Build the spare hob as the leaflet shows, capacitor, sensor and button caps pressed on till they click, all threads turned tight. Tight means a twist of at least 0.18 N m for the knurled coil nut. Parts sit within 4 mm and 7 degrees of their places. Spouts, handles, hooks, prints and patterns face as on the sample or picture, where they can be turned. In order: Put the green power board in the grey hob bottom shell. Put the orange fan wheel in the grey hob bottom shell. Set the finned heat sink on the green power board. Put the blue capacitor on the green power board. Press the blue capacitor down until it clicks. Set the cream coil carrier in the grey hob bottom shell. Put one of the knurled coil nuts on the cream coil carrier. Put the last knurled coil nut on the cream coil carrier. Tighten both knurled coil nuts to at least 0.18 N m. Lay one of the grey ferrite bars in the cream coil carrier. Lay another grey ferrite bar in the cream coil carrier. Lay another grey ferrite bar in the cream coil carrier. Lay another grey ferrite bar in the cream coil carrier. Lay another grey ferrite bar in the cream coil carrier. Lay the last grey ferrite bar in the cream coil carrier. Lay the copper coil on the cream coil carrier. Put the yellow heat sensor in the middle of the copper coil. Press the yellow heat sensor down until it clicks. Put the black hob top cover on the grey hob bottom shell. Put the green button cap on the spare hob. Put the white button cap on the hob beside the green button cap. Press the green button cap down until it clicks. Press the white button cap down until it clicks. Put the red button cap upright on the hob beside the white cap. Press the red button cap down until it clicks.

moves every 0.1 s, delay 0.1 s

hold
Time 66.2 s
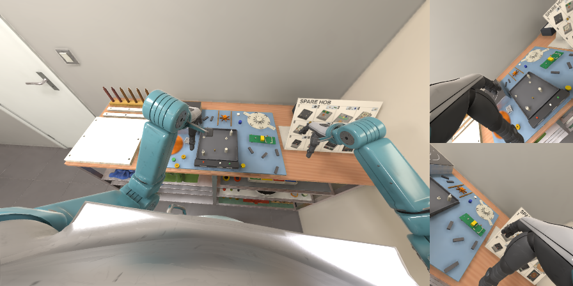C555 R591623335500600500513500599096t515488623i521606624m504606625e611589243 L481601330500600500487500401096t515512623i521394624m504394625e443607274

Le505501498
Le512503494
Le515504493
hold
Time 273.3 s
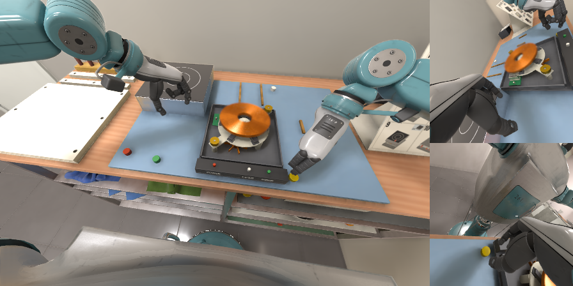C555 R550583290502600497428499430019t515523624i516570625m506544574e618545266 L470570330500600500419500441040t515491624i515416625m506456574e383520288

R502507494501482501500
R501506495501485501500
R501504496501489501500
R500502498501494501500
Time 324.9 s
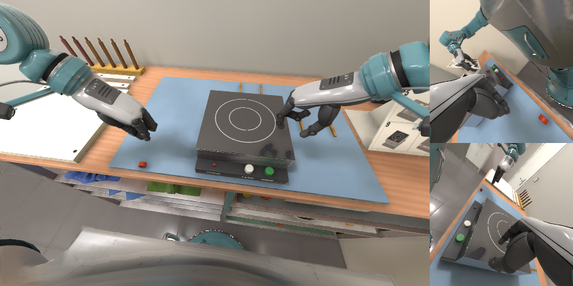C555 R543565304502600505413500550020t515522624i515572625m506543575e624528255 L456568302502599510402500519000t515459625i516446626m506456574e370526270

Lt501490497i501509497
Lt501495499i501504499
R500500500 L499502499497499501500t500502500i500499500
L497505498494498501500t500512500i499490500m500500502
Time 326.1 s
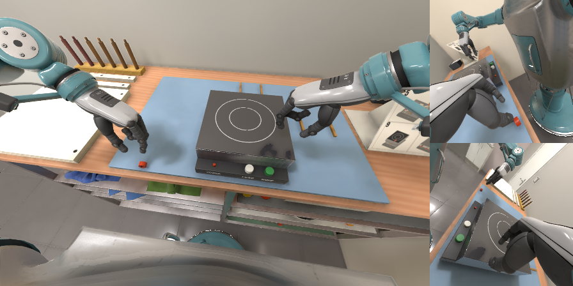C555 R543565304502600505413500550020t515522624i515572625m506543575e624528255 L448575297499595470400500503017t515476625i516431626m506456574e370530270

L493517498482493500500
L494519499482493499500
L494519500483493499500
L494519499484494499500
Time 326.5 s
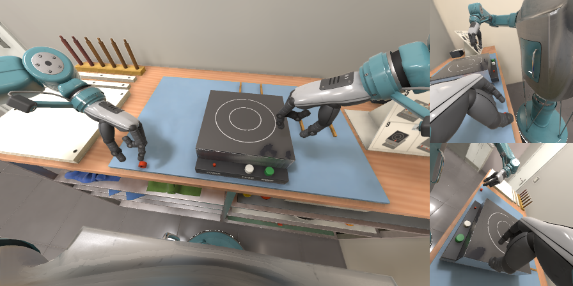C555 R543565304502600505413500550020t515522624i515572625m506543575e624528255 L445582295504584445400500493017t515476625i516431626m506456574e370533272

L496515499488496499500
L498511500492497499500
L499510500496498499500
L499512500
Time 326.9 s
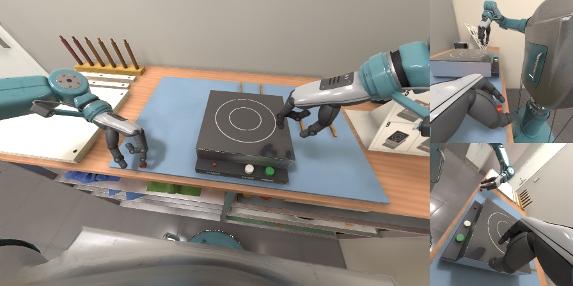C555 R543565304502600505413500550020t515522624i515572625m506543575e624528255 L443588294510572431401500486017t515476625i516431626m506456574e371535274

L500513500
L500512500
L500507500
L500502500
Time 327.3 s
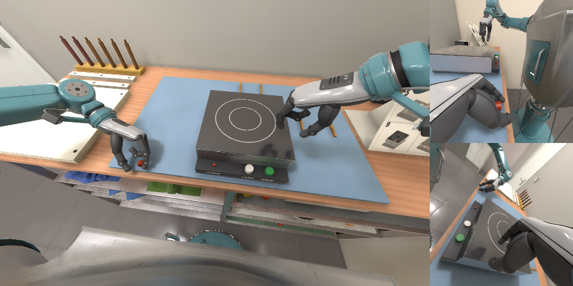C555 R543565304502600505413500550020t515522624i515572625m506543575e624528255 L443593294511571430401500485017t515476625i516430626m506456574e371537275

hold
Lt500493500i499507500
L500500500
Lt500493499i500508499
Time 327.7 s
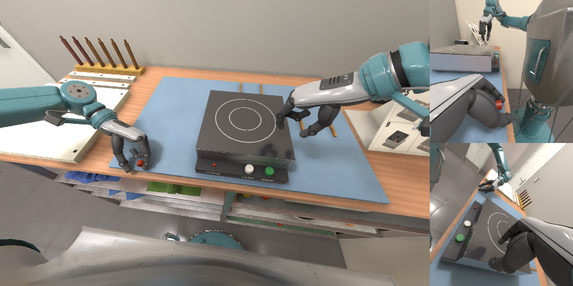C555 R543565304502600505413500550020t515522624i515572625m506543575e624528255 L443593294511571431401500485016t515475625i515431626m506456574e371537275

Lt500494499i501509499
Lt500495500i501507500
Li501505500
Lt500497500i501506500
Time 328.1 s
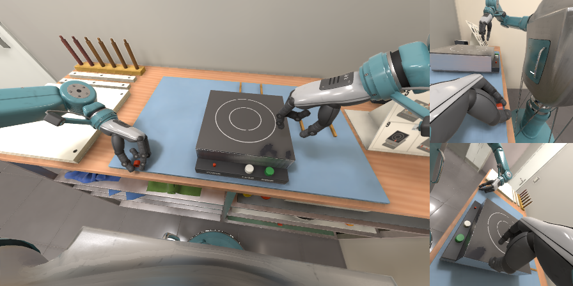C555 R543565304502600504413500550020t515522624i515572625m506543575e624528255 L443593294511571431401500485003t515467624i516441626m506456574e371537275

Lt500495500i501506500
Lt500495500i500506499
Lt500499500i500504499
Lt500495498i501507498m500500499
